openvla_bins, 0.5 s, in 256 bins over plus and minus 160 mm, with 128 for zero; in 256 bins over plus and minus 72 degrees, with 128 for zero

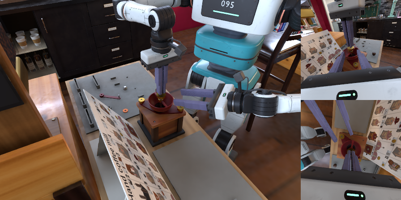R 40 -37 736, 3 75 66, -88 34 -35, 4. L 109 -10 707, -82 -9 56, 49 -60 63, 50. Base. Camera 1455, -3 -75 -66

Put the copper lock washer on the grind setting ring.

111 100 117 128 120 120 104 122 122 137 150 123 114 49 128 128 128
